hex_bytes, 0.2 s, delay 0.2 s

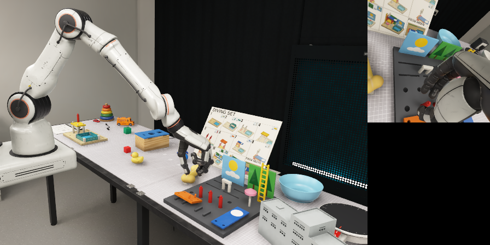R 52 471 1089, -1 100 1, 99 1 16, 26, tips 21 43 177, 34 90 178, 8 90 178, -14 57 94, -30 55 84. Base. Camera 587, 1 25 97, 100 -3 0

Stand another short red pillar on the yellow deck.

7D982C8BD7EE7FA825CEF800800800800800800800800800800800800800800800800800800
